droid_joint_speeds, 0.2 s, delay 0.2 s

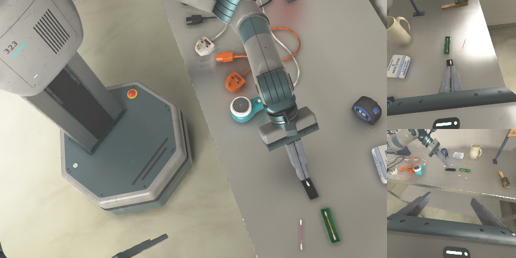R joints 55 41 -29 87 -86 84 -28, 710 -232 182, 23 73 -64, 88 -44 -18, 128. L joints 58 27 -49 86 -129 73 11, 808 133 60, 51 -31 -80, -52 -85 0, 1. Torso joints 700. Camera 940 -169 1211, -35 20 -92, 79 59 -18

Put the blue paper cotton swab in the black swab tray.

[0.00, 0.00, 0.00, 0.00, 0.00, 0.00, 0.00, 0.00, 0.00, 0.00, 0.00, 0.00, 0.00, 0.00, 0.00, 1.00, 0.000]
